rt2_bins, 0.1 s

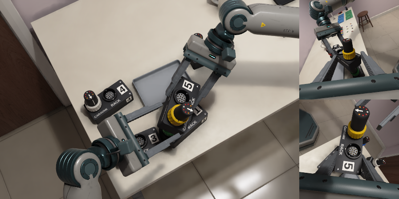R 479 -418 193, 29 62 -73, 92 3 40, 70. L 486 -304 269, -42 -75 -51, -74 61 -28, 76. Camera 361 -11 1095, 20 -37 -91, -93 -36 -6

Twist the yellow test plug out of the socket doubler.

0 128 128 128 128 128 128 136 124 121 123 128 128 128 103
